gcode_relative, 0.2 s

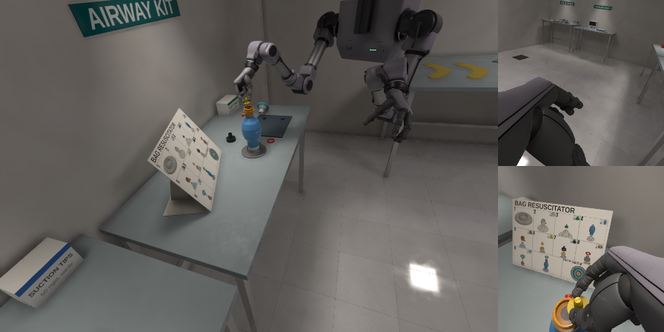R 657 -198 271, 22 51 -83, 79 -60 -17, 4, tips 13 34 124, 22 61 126, 5 45 63, -12 43 56, -28 40 51. L 518 340 243, 64 -19 -74, -28 -96 0, 96, tips 15 12 123, 26 -105 124, 5 -106 125, -16 -106 122, -40 -102 103. Base. Camera 1248 622 654, -45 -66 -60, -77 63 -12

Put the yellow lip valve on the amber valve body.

T1 G91 G1 X0.0 Y0.0 Z0.0 A0.0 B0.0 C0.0 S0.1
